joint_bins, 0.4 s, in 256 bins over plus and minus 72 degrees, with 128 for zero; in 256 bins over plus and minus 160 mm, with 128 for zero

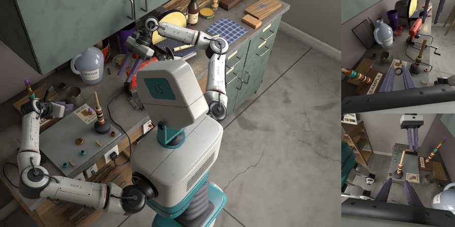R joints 117 58 -99 87 -42 79 125, 488 -194 257, 5 67 -74, 100 -8 0, 44. L joints 116 38 -110 82 -43 51 -39, 587 67 216, 24 -66 -71, -94 -34 0, 26. Torso joints 349. Base. Camera -377 598 1436, 38 -50 -78, -78 -63 2

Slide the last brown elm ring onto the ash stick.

128 128 128 128 128 128 128 88 143 119 131 136 127 129 151 0 128 128 128 128
